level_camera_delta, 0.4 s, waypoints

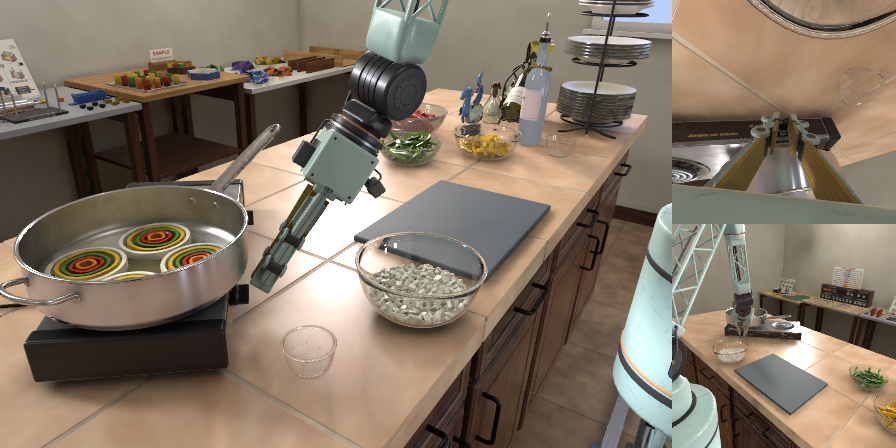R -105 421 707, -54 81 -24, 12 -20 -97, 18. Base. Camera 493, 0 43 90, 100 0 0

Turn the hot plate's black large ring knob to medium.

R501500484555501506500 B500500500
